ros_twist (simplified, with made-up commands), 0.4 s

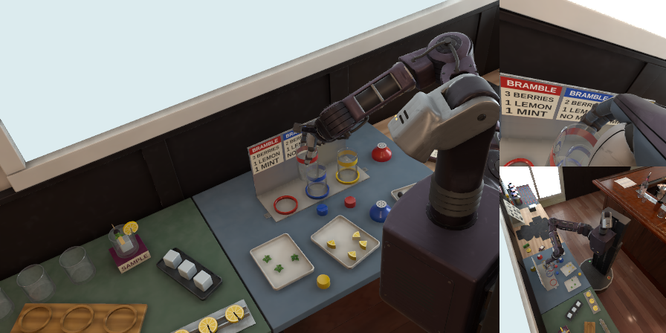R 521 -176 191, 23 25 -94, 73 -69 0, 49, tips 12 6 105, 20 68 105, 5 69 105, -8 35 47, -18 35 43. Base. Camera -163 480 966, 63 -44 -64, -66 -74 -14

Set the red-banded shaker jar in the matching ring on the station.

twist: {linear: {x: 0.103, y: 0.112, z: -0.131}, angular: {x: -0.02, y: 0.00, z: 0.09}}
gripper: {position: 0.034}
thumb: {thumb_x: 0.000, thumb_y: 0.000, thumb_z: 0.000}
index: {index_x: 0.000, index_y: 0.000, index_z: 0.000}
middle: {middle_x: 0.000, middle_y: 0.000, middle_z: 0.000}
ring: {ring_x: 0.000, ring_y: 0.000, ring_z: 0.000}
little: {little_x: 0.000, little_y: 0.000, little_z: 0.000}
cmd_vel: {linear: {x: 0.000, y: 0.000}, angular: {z: 0.000}}
